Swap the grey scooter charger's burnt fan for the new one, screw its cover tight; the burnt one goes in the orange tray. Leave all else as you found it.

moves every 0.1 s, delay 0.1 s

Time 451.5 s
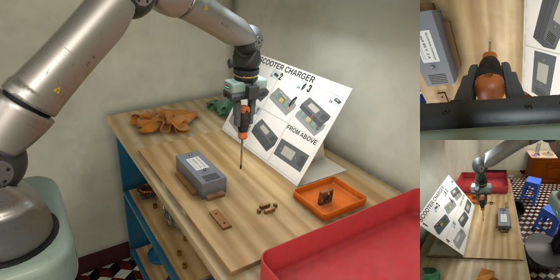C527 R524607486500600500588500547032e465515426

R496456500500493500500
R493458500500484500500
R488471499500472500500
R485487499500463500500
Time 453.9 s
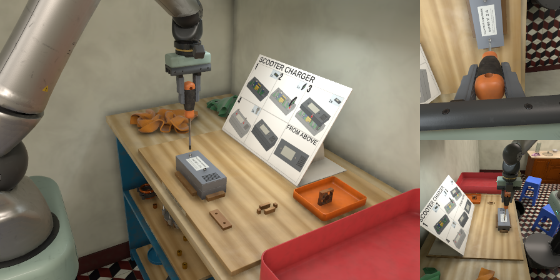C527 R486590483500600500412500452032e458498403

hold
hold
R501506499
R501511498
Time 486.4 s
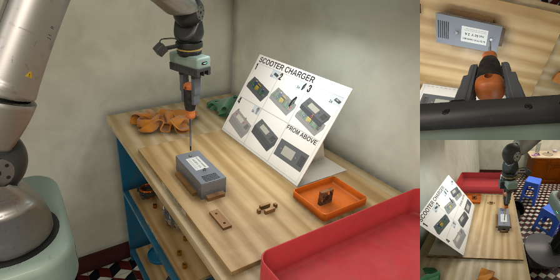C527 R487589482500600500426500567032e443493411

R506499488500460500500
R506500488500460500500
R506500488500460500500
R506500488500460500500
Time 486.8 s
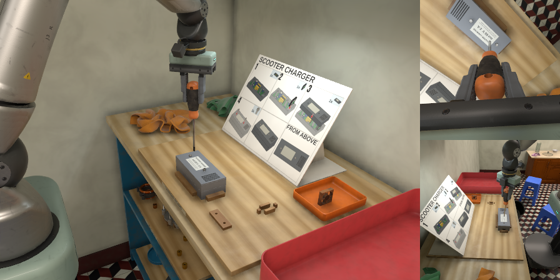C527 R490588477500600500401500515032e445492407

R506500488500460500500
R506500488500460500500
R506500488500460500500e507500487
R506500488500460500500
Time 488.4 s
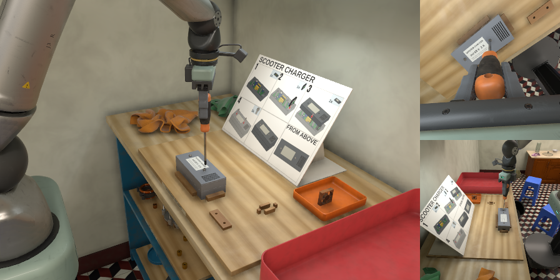C527 R497590462500600500494500400032e453493394

R499510500
R499506500500504500500
R500505501500523500500
R501503501500544499500
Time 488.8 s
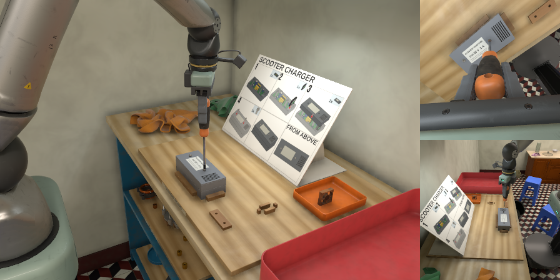C527 R497594462500600500492500400032e454493394

R501503502500552499500
R501504502500554500500
R502504502500555500500
R502504501500555499500
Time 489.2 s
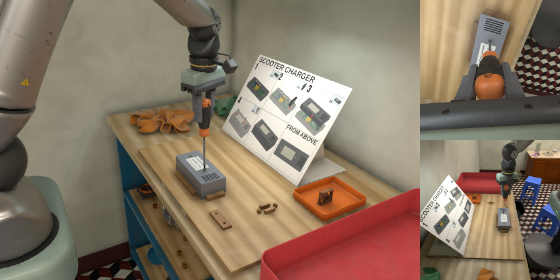C527 R497594463499600500421499439032e450492399

R502503501500555499500
R502503501500555499500
R502503501500554499500
R502503500501554499500
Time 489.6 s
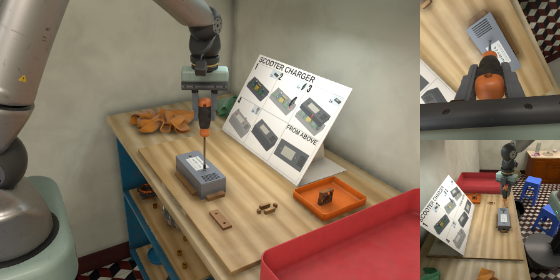C527 R497594463500600499402500518032e447492403

R502503500501555499500
R502503500500555499500
R502503499500555500500
R502503499501555499500
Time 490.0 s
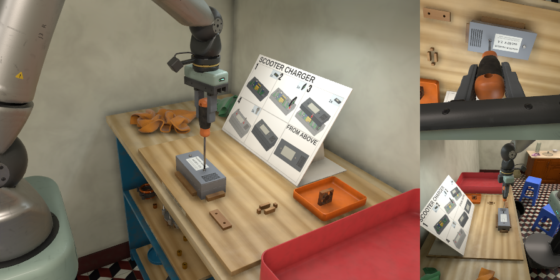C527 R498594463500600499439500579032e445492405

R501503499500555499500
R501503499500554499500
R501503499500554499500
R500503499500554499500
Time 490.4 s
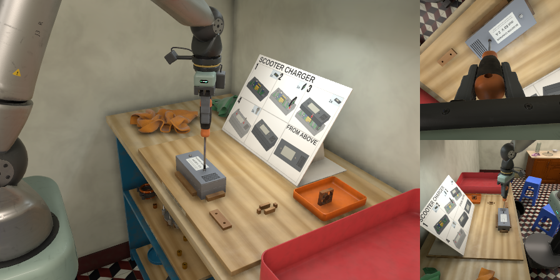C527 R498594462499600499517501598032e442491407

R500503499500555499500
R499503499501555499500
R499503499500554499500
R499503500500555499500
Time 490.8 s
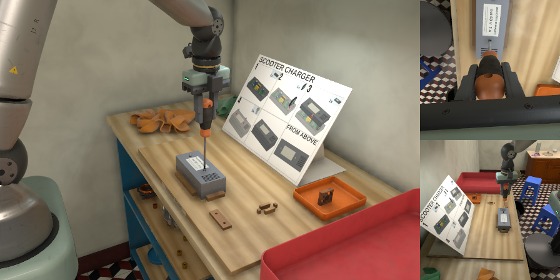C527 R498594461499600500584501554032e439491410

R499503500500555499500
R499503500500555499500
R499503501500555499500
R499503501500551499500
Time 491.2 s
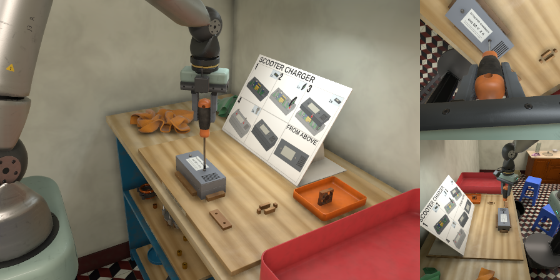C527 R497594461499600500593501464032e435491413

R500503501500531499500
R500503500500511499500
hold
hold
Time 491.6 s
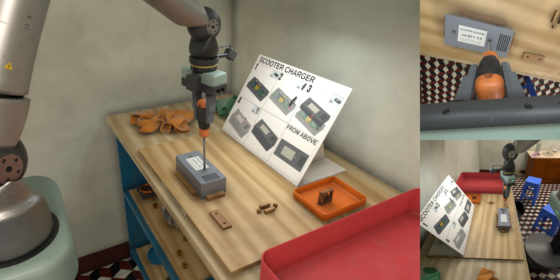C527 R497594461500600500573500431032e434491414

hold
R501499500500495500500
R501495500500486500500
R501494500500470499500
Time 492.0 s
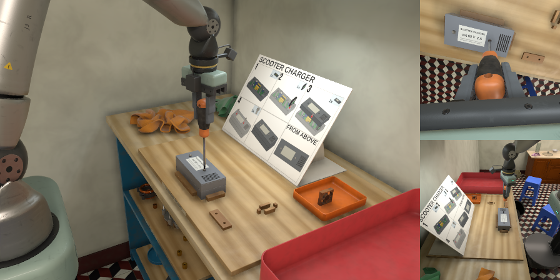C527 R497594461500600500575500434032e434491414

R501497500500454499500
R502500500500448500500
R502500500500447501500
R501499500500447500500
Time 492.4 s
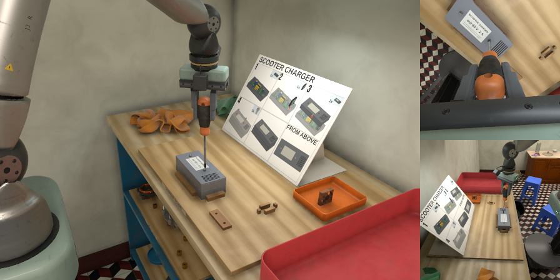C527 R497593461500600500600500499032e436491411

R501500501500447500500
R501500501500447500500
R501500501500447500500
R501500501500446500500
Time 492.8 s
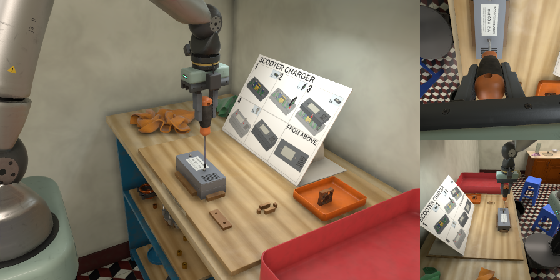C527 R498593462500600500576500565032e438491409

R500500502500446500500
R500500502500447500500
R500500502500447500500
R499500502500447500500
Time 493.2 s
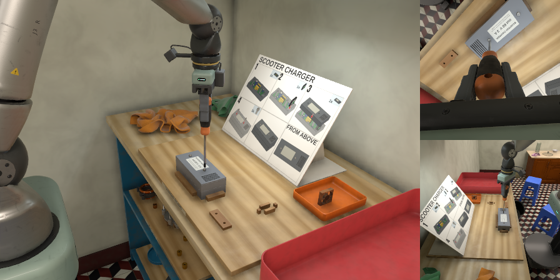C527 R498592463500600500493500600032e442491406

R499500501500447500500
R499500501500446500500
R499500501499446500500
R498500501499447500500e508501492
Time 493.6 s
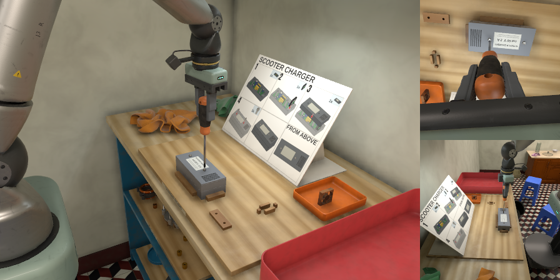C527 R498593463500600500429500570032e443491404

R498500500500447500500
R499500499500447500500
R498500500500447500500
R498500499500447500500
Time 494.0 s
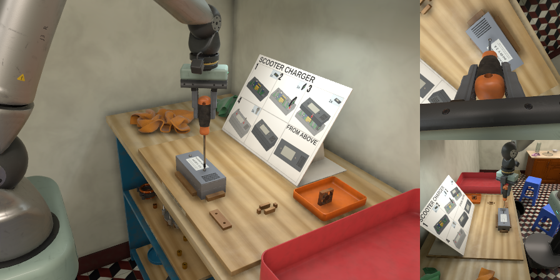C527 R497593463500600500401500485032e447491401

R499500499500446500500
R499500499500446500500
R499500498500447500500
R499500498500447500500
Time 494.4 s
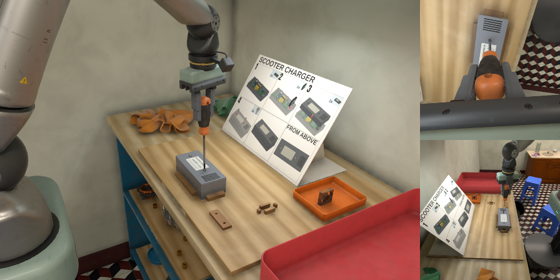C527 R496593463500600500444500417032e450492397

R500500499500447500500
R501500499500446500500
R501500498500447500500
R501500498500447500500
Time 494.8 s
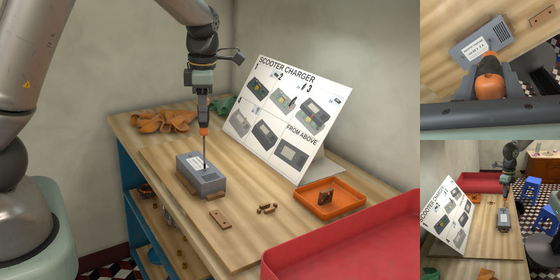C527 R496593462500600500513500401032e453493394

R501500499500450500500
R501500499500469501500
hold
R500500500500499500500
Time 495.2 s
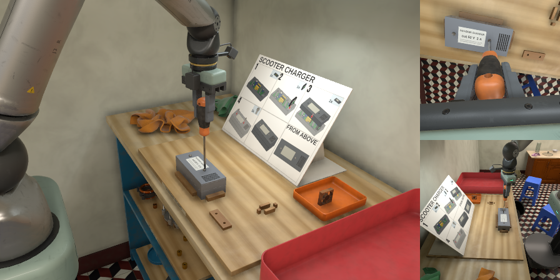C527 R497593461500600500572500430032e457494391

hold
hold
R500503500
R500507500500504500500
R499505501500523500500
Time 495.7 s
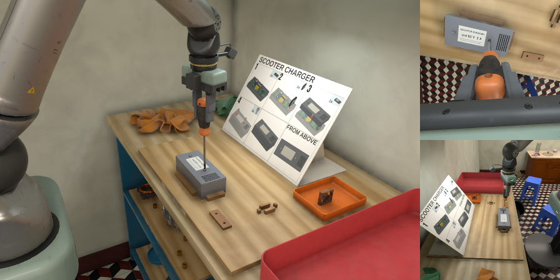C527 R497593461500600500573500431032e457494391

R499504501500543500500
R499504501500553500500
R499504501500555500500
R499504502500555500500
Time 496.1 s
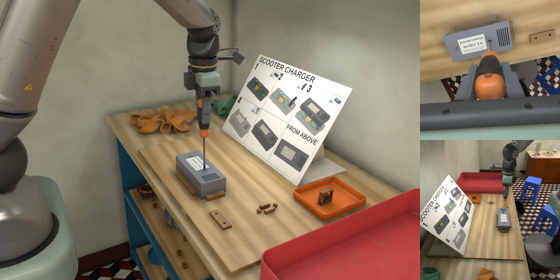C527 R496594462500600500516500401032e453493395

R500504502500555500500
R500504502500555500500
R501503502500555500500
R501503502500555500500
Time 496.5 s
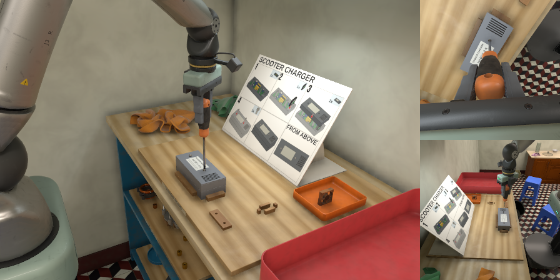C527 R496594462500600500446500416032e450492398

R501504501500556500500
R501503501501555500500
R502503501501555500500
R502503501500555500500
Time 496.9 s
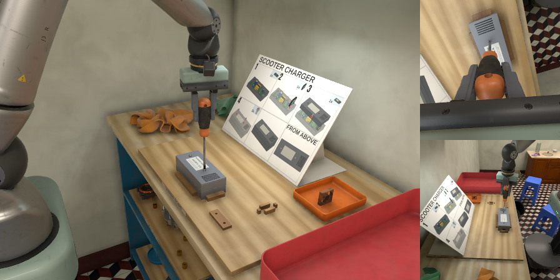C527 R497594463500600500400500495032e446492402

R501503501500555500500
R501503500501555499500
R501503499501555499500
R502503499501556500500
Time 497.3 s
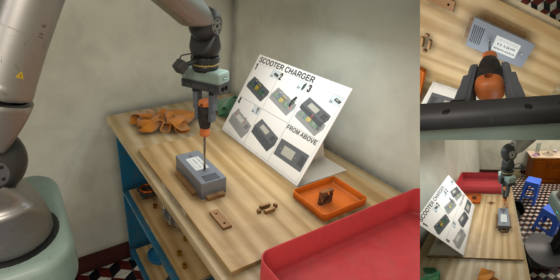C527 R498594463500600499422500563032e444491405

R502503499500556500500
R501503499500555500500
R500503499500555499500
R500503499500555499500
